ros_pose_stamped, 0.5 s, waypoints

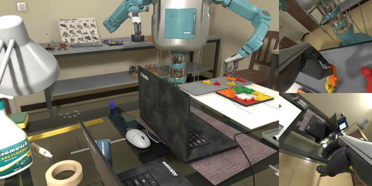R 439 -230 290, 0 0 -100, 97 26 0, 31, tips 15 24 124, 24 70 125, 6 70 125. L 308 315 59, 0 0 -100, 25 97 0, 2, tips 15 -34 125, 16 -57 126, 7 -44 71. Base. Camera 1711 6 469, -91 -16 -37, -17 99 -1
right_pose: {position: {x: 0.4387, y: -0.2296, z: 0.2898}, orientation: {x: -0.610, y: -0.793, z: 0.000, w: 0.000}}
right_gripper: {position: 0.0315}
right_thumb: {thumb_x: 0.0152, thumb_y: 0.0238, thumb_z: 0.1240}
right_index: {index_x: 0.0236, index_y: 0.0703, index_z: 0.1249}
right_middle: {middle_x: 0.0061, middle_y: 0.0703, middle_z: 0.1250}
left_pose: {position: {x: 0.3084, y: 0.3149, z: 0.0591}, orientation: {x: -0.128, y: -0.992, z: -0.002, w: 0.002}}
left_gripper: {position: 0.0016}
left_thumb: {thumb_x: 0.0149, thumb_y: -0.0339, thumb_z: 0.1247}
left_index: {index_x: 0.0161, index_y: -0.0574, index_z: 0.1257}
left_middle: {middle_x: 0.0067, middle_y: -0.0436, middle_z: 0.0707}
base: {forward: 0.0000, left: 0.0000, turn_left: 0.000}

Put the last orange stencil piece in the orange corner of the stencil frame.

right_pose: {position: {x: 0.4387, y: -0.2296, z: 0.2897}, orientation: {x: -0.610, y: -0.793, z: 0.000, w: 0.000}}
right_gripper: {position: 0.0319}
right_thumb: {thumb_x: 0.0153, thumb_y: 0.0236, thumb_z: 0.1239}
right_index: {index_x: 0.0236, index_y: 0.0704, index_z: 0.1249}
right_middle: {middle_x: 0.0061, middle_y: 0.0703, middle_z: 0.1249}
left_pose: {position: {x: 0.3642, y: 0.3153, z: 0.0656}, orientation: {x: 0.206, y: -0.979, z: -0.001, w: 0.005}}
left_gripper: {position: 0.0000}
left_thumb: {thumb_x: 0.0158, thumb_y: -0.0375, thumb_z: 0.1242}
left_index: {index_x: 0.0166, index_y: -0.0541, index_z: 0.1247}
left_middle: {middle_x: 0.0067, middle_y: -0.0435, middle_z: 0.0705}
base: {forward: 0.0000, left: -0.0001, turn_left: 0.000}
